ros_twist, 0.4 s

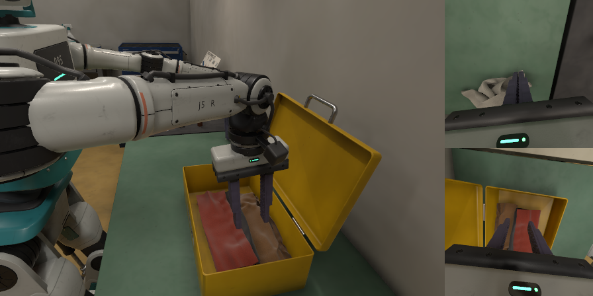R 544 -311 146, 10 0 -99, -99 -4 -10, 47. L 649 346 19, 6 0 -100, -20 98 -1, 3. Base. Camera 398 -687 511, 19 87 -46, 98 -20 3

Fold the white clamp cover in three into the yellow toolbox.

right_twist: {linear: {x: -0.007, y: 0.007, z: 0.012}, angular: {x: 0.00, y: -0.02, z: 0.00}}
right_gripper: {position: 0.047}
left_twist: {linear: {x: -0.021, y: -0.011, z: 0.061}, angular: {x: 0.01, y: -0.06, z: -0.10}}
left_gripper: {position: 0.001}
cmd_vel: {linear: {x: 0.000, y: 0.000}, angular: {z: 0.000}}
